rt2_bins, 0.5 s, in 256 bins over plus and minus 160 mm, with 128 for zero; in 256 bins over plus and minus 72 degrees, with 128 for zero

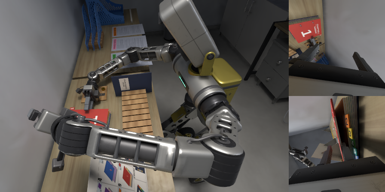R 579 -84 63, 23 95 -20, -4 -20 -98, 33. L 600 163 331, 53 -69 -49, 64 -6 77, 110. Base. Camera 382 503 728, -12 -67 -74, -97 23 -5

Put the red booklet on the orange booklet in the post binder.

0 121 100 140 125 129 128 180 128 128 128 128 128 128 0 128 128 128
